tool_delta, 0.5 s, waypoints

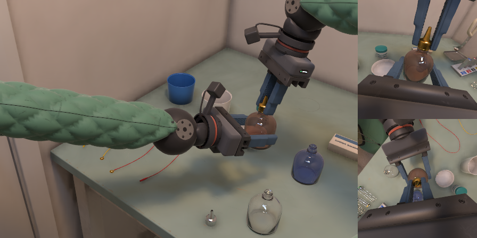R 188 465 698, -25 97 -8, -32 0 95, 21. L 186 528 697, 88 26 40, 42 -1 -91, 62. Camera 660, 2 59 81, 100 -3 0

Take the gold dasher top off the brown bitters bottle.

R501501500529500392479 L500500500500500500490
